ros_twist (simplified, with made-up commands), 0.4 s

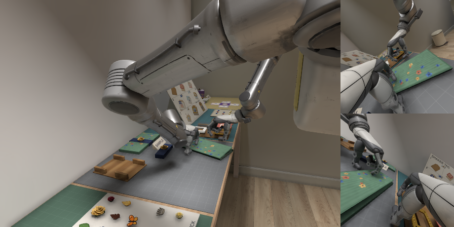R 488 -400 19, 33 12 -94, 93 10 34, 15, tips 16 29 122, 18 73 124, 7 47 80, -11 44 71. L 528 -251 13, 0 -26 -96, -5 96 -26, 27, tips 15 -21 122, 17 -81 124, 7 -47 80, -11 -44 71. Camera 97 542 426, 55 -79 -27, -83 -56 -4

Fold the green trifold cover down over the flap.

right_twist: {linear: {x: 0.031, y: 0.091, z: -0.017}, angular: {x: 0.01, y: 0.06, z: -0.01}}
right_gripper: {position: 0.015}
right_thumb: {thumb_x: 0.000, thumb_y: 0.000, thumb_z: 0.000}
right_index: {index_x: 0.000, index_y: 0.000, index_z: 0.000}
right_middle: {middle_x: 0.000, middle_y: 0.000, middle_z: 0.000}
right_ring: {ring_x: 0.000, ring_y: 0.000, ring_z: 0.000}
left_twist: {linear: {x: -0.001, y: 0.002, z: -0.001}, angular: {x: 0.00, y: 0.00, z: 0.00}}
left_gripper: {position: 0.028}
left_thumb: {thumb_x: 0.000, thumb_y: 0.000, thumb_z: 0.000}
left_index: {index_x: 0.000, index_y: 0.000, index_z: 0.000}
left_middle: {middle_x: 0.000, middle_y: 0.000, middle_z: 0.000}
left_ring: {ring_x: 0.000, ring_y: 0.000, ring_z: 0.000}
